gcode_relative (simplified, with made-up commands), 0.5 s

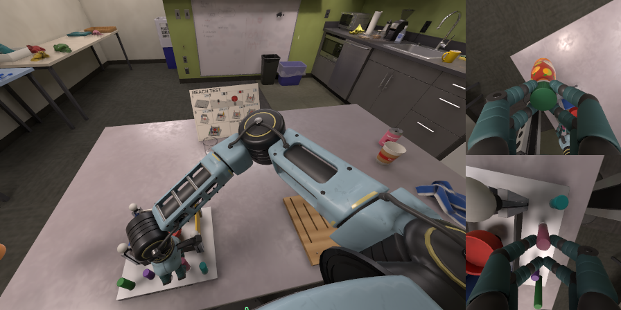R 305 64 859, -2 0 -100, -100 9 2, 14, tips 19 -15 131, 19 15 131, -19 6 127, -19 -7 127. L 491 471 1146, 0 0 -100, 74 -67 0, 16, tips 19 16 130, 19 -16 130, -19 -12 130, -19 12 130. Base. Camera 128 -32 1425, 64 -31 -70, -43 -90 0

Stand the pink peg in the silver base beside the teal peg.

T1 G91 G1 X1.2 Y-0.4 Z-8.9 A0.0 B0.0 C0.0 S0.4
T2 G91 G1 X0.0 Y0.0 Z0.0 A0.0 B0.0 C0.0 S0.4
